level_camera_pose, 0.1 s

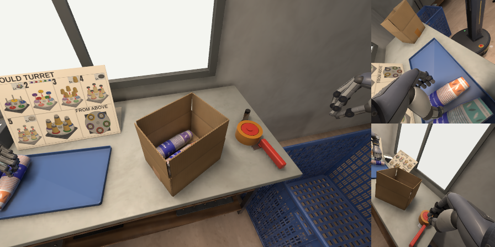R 369 284 314, -32 94 7, -58 -26 77, 0, tips 15 41 124, 21 51 126, 4 49 125, -12 51 122, -28 53 109. L -613 517 278, -17 98 -3, -97 -17 -15, 62, tips 15 -8 124, 21 -85 126, 4 -85 125, -13 -86 122, -28 -87 109. Base. Head 4 46. Camera 1392, 0 72 70, 100 0 0
R592571329468594507442474577000t500500500i500500500m500500500r500500500l500500500 L347629320483598497403483485062t500500500i500500500m500500500r500500500l500500500 B500500500 E500500

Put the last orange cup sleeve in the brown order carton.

Rt500502499i499498499l500501500 L347632320483598497403482485062
